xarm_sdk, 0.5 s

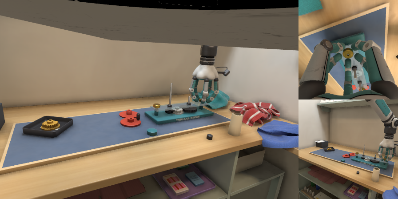R 751 -120 77, 0 0 -100, -67 74 0, 34, tips 0 -25 147, 24 -8 146, 14 20 146, -15 20 147, -24 -8 147. Camera -28 181 289, 96 -8 -27, -7 -100 5
arm.set_servo_cartesian([751.3, -119.6, 77.2, 179.9, -0.1, -137.6])
arm.set_gripper_position(183)
arm.move_thumb(0.0, -25.4, 146.9)
arm.move_index(23.8, -7.6, 146.5)
arm.move_middle(14.5, 20.1, 146.3)
arm.move_ring(-15.0, 19.9, 146.7)
arm.move_little(-23.7, -7.6, 146.6)

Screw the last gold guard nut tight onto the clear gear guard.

arm.set_servo_cartesian([752.1, -120.5, 77.5, 179.9, -0.2, -143.3])
arm.set_gripper_position(130)
arm.move_thumb(0.0, -18.7, 146.9)
arm.move_index(18.3, -6.1, 146.4)
arm.move_middle(11.5, 15.5, 146.3)
arm.move_ring(-10.9, 15.4, 146.7)
arm.move_little(-18.2, -6.1, 146.6)
